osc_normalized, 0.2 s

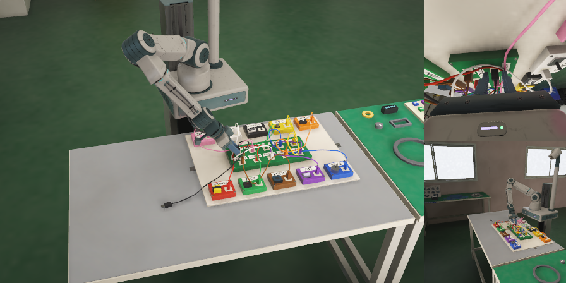R 408 49 56, 9 61 -79, -99 14 0, 29. Base. Camera 1728 -585 1241, -73 29 -62, 38 93 0

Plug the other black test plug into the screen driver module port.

[0.003, -0.009, 0.009, 0.000, 0.000, 0.000, 0.46, 0.000, 0.000, 0.000]
